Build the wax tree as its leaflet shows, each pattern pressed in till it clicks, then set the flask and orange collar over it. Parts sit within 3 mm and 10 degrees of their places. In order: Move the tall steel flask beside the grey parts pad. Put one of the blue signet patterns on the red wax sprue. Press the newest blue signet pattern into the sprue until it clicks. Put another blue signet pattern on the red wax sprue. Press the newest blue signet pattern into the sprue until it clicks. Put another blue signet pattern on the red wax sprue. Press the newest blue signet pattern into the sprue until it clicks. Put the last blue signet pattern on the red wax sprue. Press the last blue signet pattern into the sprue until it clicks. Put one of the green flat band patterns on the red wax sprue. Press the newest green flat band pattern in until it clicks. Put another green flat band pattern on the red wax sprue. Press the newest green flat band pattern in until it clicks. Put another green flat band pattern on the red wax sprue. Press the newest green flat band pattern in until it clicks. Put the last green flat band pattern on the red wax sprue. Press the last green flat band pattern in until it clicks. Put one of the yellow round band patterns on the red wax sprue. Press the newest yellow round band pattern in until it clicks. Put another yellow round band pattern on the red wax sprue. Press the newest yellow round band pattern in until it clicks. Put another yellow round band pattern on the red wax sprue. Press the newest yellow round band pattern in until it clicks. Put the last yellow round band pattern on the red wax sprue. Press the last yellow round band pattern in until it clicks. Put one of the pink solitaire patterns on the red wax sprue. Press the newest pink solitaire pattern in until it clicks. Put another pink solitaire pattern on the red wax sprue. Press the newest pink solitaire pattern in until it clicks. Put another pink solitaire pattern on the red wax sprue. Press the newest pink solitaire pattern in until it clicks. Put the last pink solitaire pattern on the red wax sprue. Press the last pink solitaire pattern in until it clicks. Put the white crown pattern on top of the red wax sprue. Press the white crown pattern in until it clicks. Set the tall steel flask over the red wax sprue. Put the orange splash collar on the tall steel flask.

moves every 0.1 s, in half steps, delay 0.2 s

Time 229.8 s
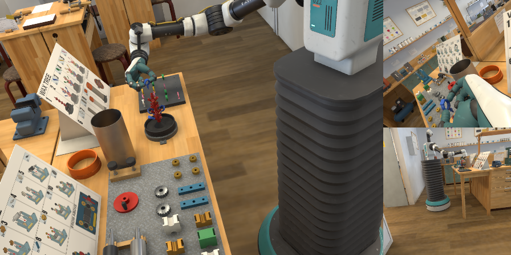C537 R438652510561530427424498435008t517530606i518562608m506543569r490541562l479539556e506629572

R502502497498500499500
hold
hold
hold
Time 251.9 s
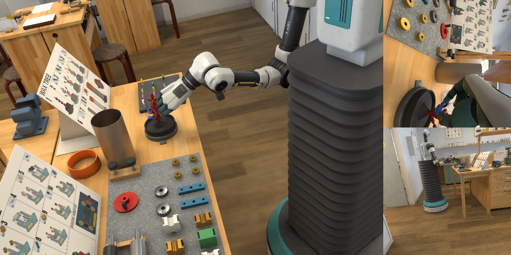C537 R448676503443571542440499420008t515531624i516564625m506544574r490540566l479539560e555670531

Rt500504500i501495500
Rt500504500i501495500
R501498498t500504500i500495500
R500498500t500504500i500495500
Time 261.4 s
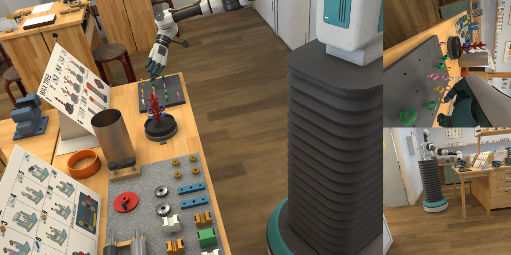C537 R426686586436577490515500401013t515527625i515566626m507544574r490540566l479539559e522618593

R504502498
R504514498
R504522498499500502500
R504524498t500502500i500499500
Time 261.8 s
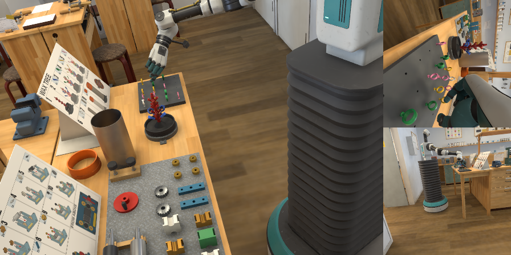C537 R426686586436577491515500401013t515527625i515566626m507544574r490540566l479539559e522618593

R504518498
R505510496
R505502496
R505498496
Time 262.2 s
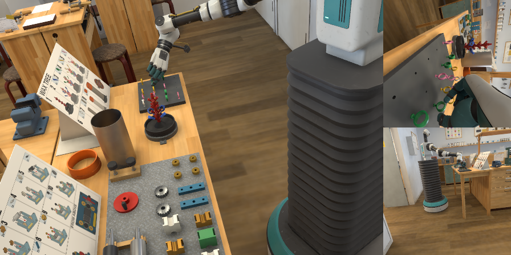C537 R426692586436576490515499401011t515529625i515565626m507544574r490540566l479539559e520623588

hold
hold
R505494499
Rt500505500i500494500
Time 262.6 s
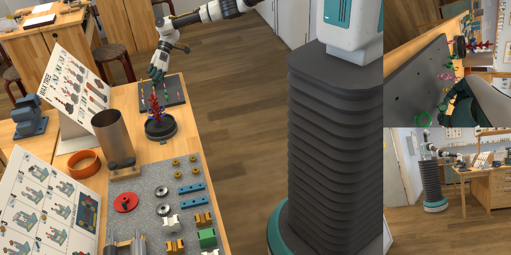C537 R426693586436576490515500401010t515529625i515565626m507544574r490540566l479539559e520623588

hold
Rt500505500i501493500
Rt501504498i501495498m500500499r500500499
Rt501505498i501495498m500500497r500500497l500500498
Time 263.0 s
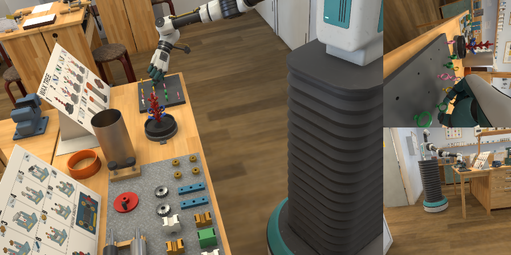C537 R426693586436576490515500401007t515531625i515563626m507544574r490540566l479539559e520623588

hold
Rm500500497r500500497l501500497
R505492496m500500497r500501498
R505488496
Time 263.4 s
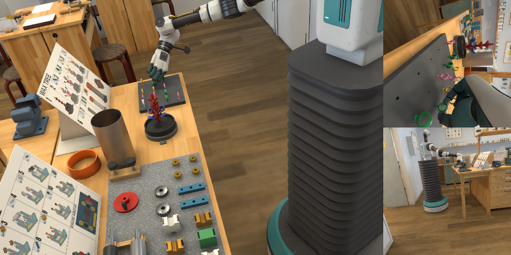C537 R426693586436576490515500401007t515531624i516562626m507544572r490540563l478539557e520623588

R504480498
R504474498
R505478496
hold
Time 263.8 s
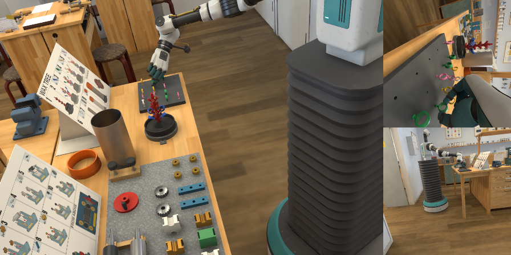C537 R426691586436576490514500401007t515531624i516562626m507544569r490541562l479540556e521622589

hold
hold
R504480498
R504464493
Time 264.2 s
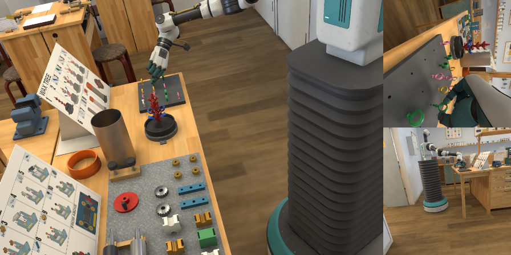C537 R426689586436576490515500401007t515531624i516562626m507544569r490541562l479539556e521620591

R504450477497500493500
R506448452493498484500
R503454418492496474500
R502464389490494466500
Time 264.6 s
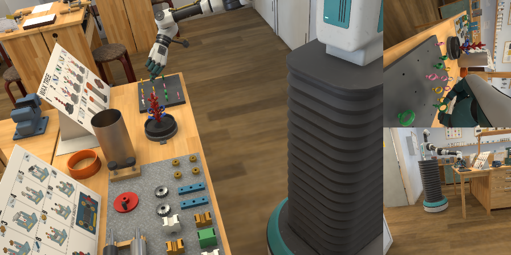C537 R427684584437577490514499401007t515531624i516562626m507544569r490541562l479539556e523616594

R497474372493492461500
R495478369496492460500
R493478368500494461500
R494476370504494463500
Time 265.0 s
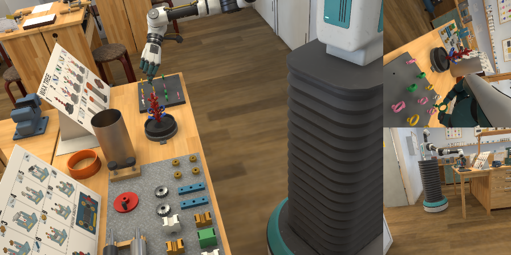C537 R427677564456588483517489402007t515531624i516562626m507544569r490541562l479539556e519620588

R496470371509494466500
R496466371515494467500
R495464376520496470500
R498464380523498474500
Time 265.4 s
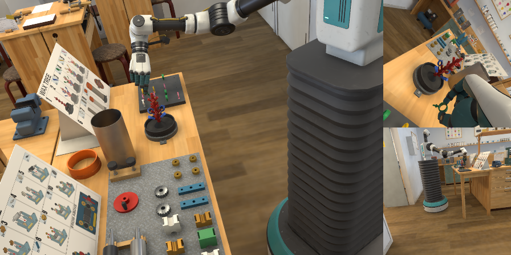C537 R426673537482597483518486403007t515531624i516562626m507544569r490541562l479539556e506628565

R503474402522498478500
R507486422520500486500
R510504460511500493500
R510516487
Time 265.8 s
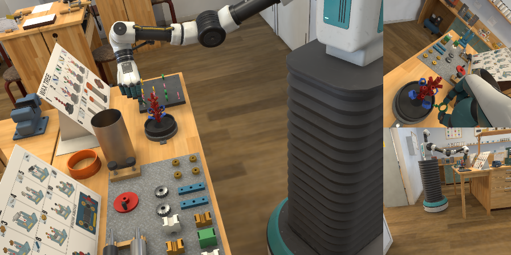C537 R426668513502600497519497402007t515531624i516562626m507544569r490541562l479539556e496622538

R508512502
hold
R504496500502500501500
hold
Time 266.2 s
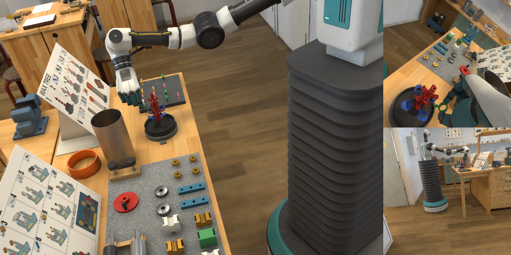C537 R427670509506600502519501402007t515531624i516562626m507544569r490541562l479539556e495621532

hold
hold
hold
hold
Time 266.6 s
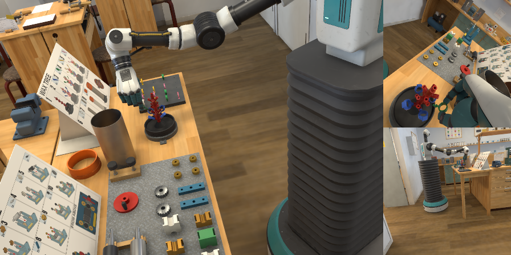C537 R427670509506600503519502402007t515531624i516562626m507544569r490541562l479539556e495621532

R506498501
R506498501
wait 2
R507496500497500501500
R510498499496502500500
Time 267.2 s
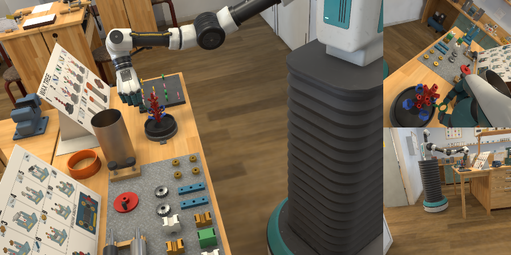C537 R427670509506600503519502402007t515531624i516562626m507544569r490541562l479539556e495622532

R512502500
R512504500
R512504500
R512502500
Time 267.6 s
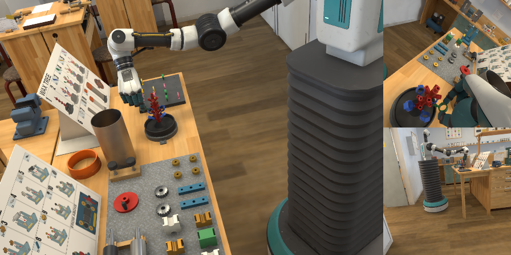C537 R428671509506600501518500402007t515531624i516562626m507544569r490541562l479539556e496624534

R511502502
R509502501
R507500500
hold
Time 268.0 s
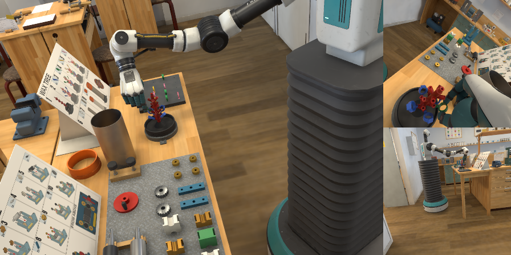C537 R429672509506600501518500402007t515531624i516562626m507544569r490541562l479539556e498627536

hold
R507498500t500506498i500494498m500500499r500500499l500501499
R509500501
Rt500502500i500498500l500500499
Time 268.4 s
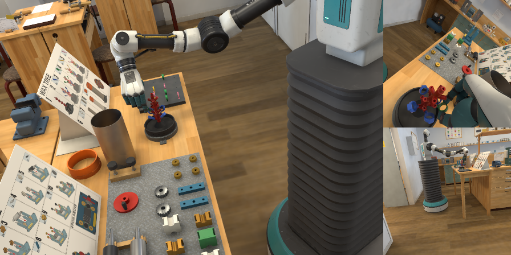C537 R430673509506600501518500402007t515531624i515562626m507544569r490541561l479540556e498627536

Rt500499500i500501500m500500501r500500501l500499501
Rt500496500i500503500r500500501
Rt500495500i500505500
Ri500504500
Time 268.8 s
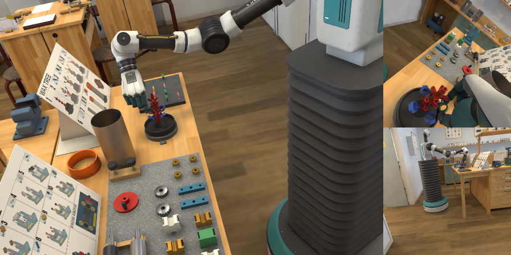C537 R430673509506600501518500402008t515530624i515563626m507544569r490541561l479540555e499628537

Rt500499500i500503500m500500501r500500501l501500501
Rm500500502r500500502l500500502
R503494499l500500502
R495488497501502498500m499500502r500500502l500500502
R489480496502506497500t500505500i500494500m499500503r500500503l501500502
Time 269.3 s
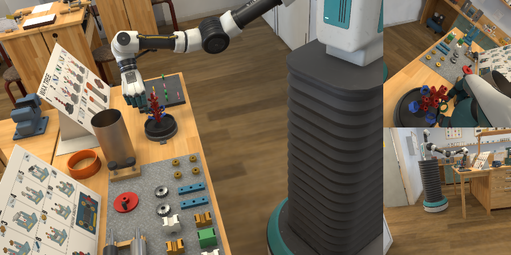C537 R430673509506600501518500402014t515526624i515568626m507544571r490541563l479539557e498628537

R487478494
R490484497501504498500i500493499m500500502l500500501
Rt500504500i501493499
Rt500504500
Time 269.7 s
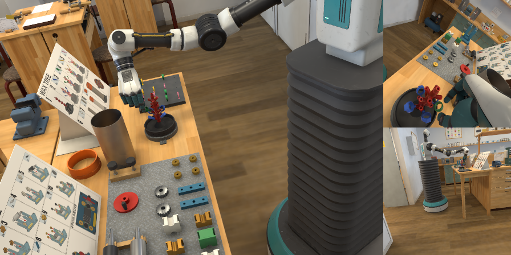C537 R427671509508600501515500401008t515531624i516563626m506544574r490541566l479539560e495621533

Rt500504500i500496500
R508496502t500504500i500497500
R509498501t500504500i500496500
Rt500504500i501496500
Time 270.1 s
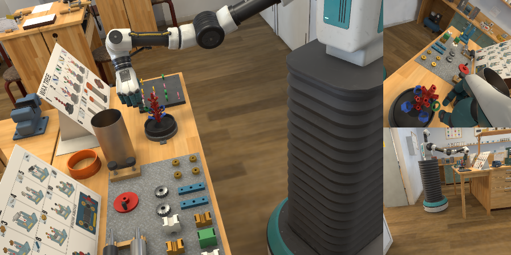C537 R427670509508600501515500401001t515534624i516557625m506544574r490541566l478539560e495621532

R508500498t500504500i501496500
R512502500t499504500i500497500
R515506502t500502500
R517510503t501506498i501494498m500500499r500500499l501500499
